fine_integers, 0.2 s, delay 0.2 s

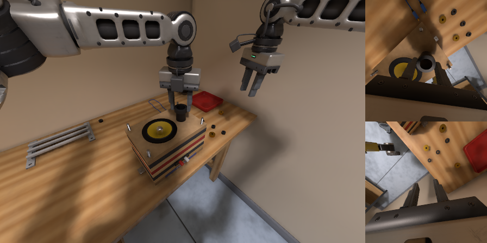R 520 -228 1115, 0 0 -100, 97 23 0, 37. L 472 6 1078, 3 -1 -100, -20 -98 0, 45. Base. Head 0 40. Camera 125 0 1303, 77 0 -64, 0 -100 0
51951,-22842,111464,-19516,-24600,-73,3659,47223,554,107767,31218,-3167,492,4475,0,0,0,-16,6996

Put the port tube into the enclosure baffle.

51928,-22850,111460,-19514,-24601,-70,3659,47227,558,106975,31221,-3178,495,3478,-1,4,3,-19,6996
